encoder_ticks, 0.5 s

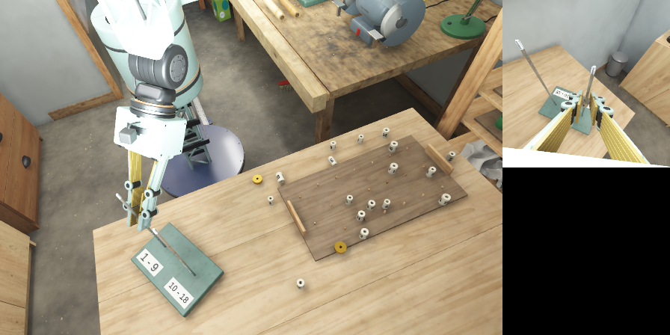R joints -3 47 138 47 -45 5, 690 -146 198, 45 -50 -74, -74 -67 1, 18. Torso joints 240. Camera 1100 46 805, -57 12 -81, 36 93 -12
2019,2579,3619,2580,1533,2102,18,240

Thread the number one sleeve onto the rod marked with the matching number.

2021,2682,3600,2522,1473,2184,0,240
